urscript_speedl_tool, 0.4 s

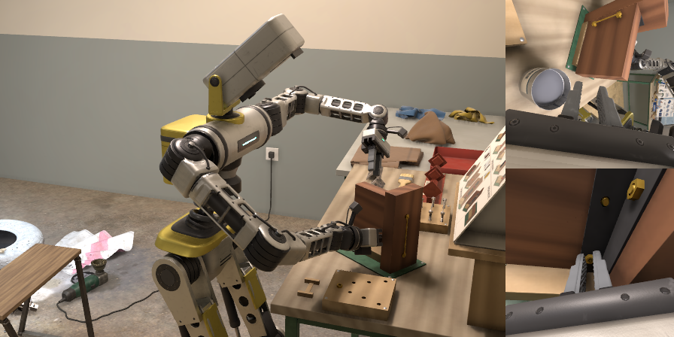R 376 775 1592, 84 25 48, 54 -41 -74, 12. L 378 660 1847, -17 64 -75, -57 -68 -45, 24. Base. Camera 1667, 0 33 94, 100 0 0

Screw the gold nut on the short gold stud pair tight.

speedl(in_tool([0.006, -0.004, -0.002, -0.21, 0.00, -0.69]), a=5) # right
rq_move(192) # right
speedl(in_tool([0.000, 0.000, 0.000, 0.00, 0.00, 0.00]), a=5) # left
rq_move(199) # left
set_base([0.000, 0.000, 0.000])
